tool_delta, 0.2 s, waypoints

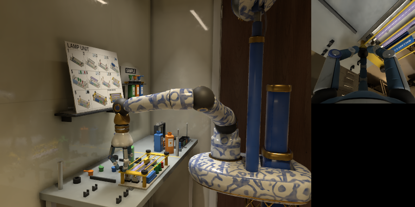R -137 351 1000, 1 100 0, 99 -1 -11, 23, tips 0 -20 146, 16 10 147, -16 11 146. Base. Camera 430, 0 8 100, 100 0 0

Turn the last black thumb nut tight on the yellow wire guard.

R500499502500500477503t500498500i501501500m498501500
